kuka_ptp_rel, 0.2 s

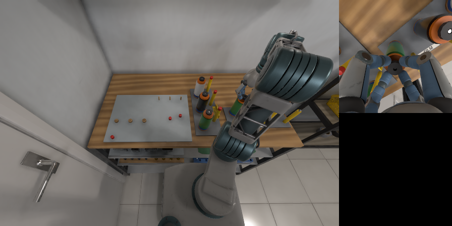R joints 21 7 1 110 0 69 142, 495 -213 166, 0 0 -100, -99 -17 0, 29, tips 0 -26 156, 24 0 157, 0 22 158, -24 0 157. Torso joints 545. Base. Head 2 55. Camera 11 165 686, 57 2 -82, 3 -100 0

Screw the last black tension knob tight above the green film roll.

PTP_REL {A1 1.63, A2 -2.38, A3 -0.19, A4 0.28, A5 -0.03, A6 -0.07, A7 -10.62}
GRIP(36.1)
SET_thumb({thumb_x 0.0, thumb_y -1.7, thumb_z 0.1})
SET_index({index_x 2.1, index_y 0.0, index_z 0.2})
SET_middle({middle_x 0.0, middle_y 1.8, middle_z 0.3})
SET_ring({ring_x -1.9, ring_y 0.0, ring_z 0.2})
